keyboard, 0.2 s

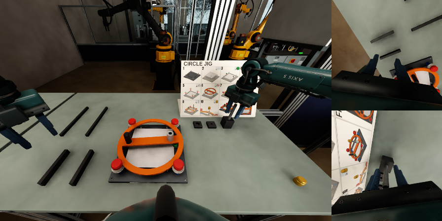R 312 330 401, -2 100 -1, 49 0 -87, 38. L -349 246 196, 0 100 0, 61 0 79, 46. Base. Head 0 38. Camera 1265, 0 61 79, 100 0 0

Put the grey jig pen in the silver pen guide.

R> x37
